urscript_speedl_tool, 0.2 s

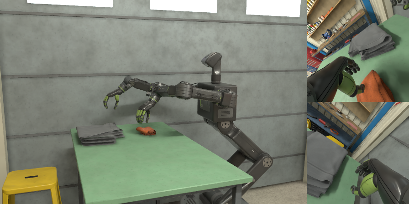R -299 351 1995, -17 98 -6, -95 -17 -26, 40, tips 15 19 125, 21 74 126, 4 74 125, -13 75 122, -28 76 109. L -69 416 1838, -6 100 -5, 82 8 57, 44, tips 15 -18 124, 21 -76 125, 4 -76 126, -13 -76 122, -28 -78 110. Base. Camera 1329, 0 16 99, 100 0 0

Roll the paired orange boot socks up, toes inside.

speedl(in_tool([0.000, 0.000, 0.000, 0.00, 0.00, 0.00]), a=5) # right
rq_move(150) # right
set_thumb([0.000, 0.000, 0.000]) # right
set_index([0.000, 0.000, 0.000]) # right
set_middle([0.000, 0.000, 0.000]) # right
set_ring([0.000, 0.000, 0.000]) # right
set_little([0.000, 0.000, 0.000]) # right
speedl(in_tool([-0.014, 0.016, 0.008, -0.04, 0.00, -0.18]), a=5) # left
rq_move(112) # left
set_thumb([-0.001, 0.033, 0.000]) # left
set_index([0.000, -0.031, 0.000]) # left
set_middle([0.000, -0.032, 0.000]) # left
set_ring([0.000, -0.033, 0.000]) # left
set_little([0.000, -0.029, 0.000]) # left
set_base([0.000, 0.000, 0.00])
